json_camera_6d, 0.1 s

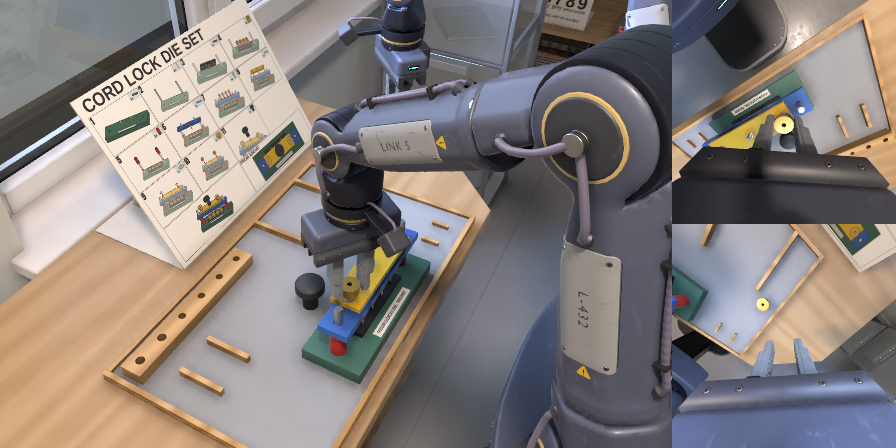R 102 -193 1079, 0 74 67, -28 -64 71, 28. L 18 76 820, 0 74 67, -90 29 -32, 27. Base. Camera 740, 0 -74 -67
{"right": {"position": [0.102, -0.193, 1.079], "rotation": [-0.959, 0.190, -0.210, -0.283, -0.640, 0.714], "gripper": 0.028}, "left": {"position": [0.018, 0.076, 0.820], "rotation": [0.428, 0.606, -0.671, -0.904, 0.286, -0.318], "gripper": 0.027}, "base": [0.000, 0.000, 0.000]}

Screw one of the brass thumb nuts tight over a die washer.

{"right": {"position": [0.102, -0.193, 1.079], "rotation": [-0.959, 0.189, -0.210, -0.283, -0.641, 0.713], "gripper": 0.028}, "left": {"position": [0.018, 0.076, 0.820], "rotation": [0.428, 0.606, -0.671, -0.904, 0.286, -0.318], "gripper": 0.001}, "base": [0.000, 0.000, 0.000]}
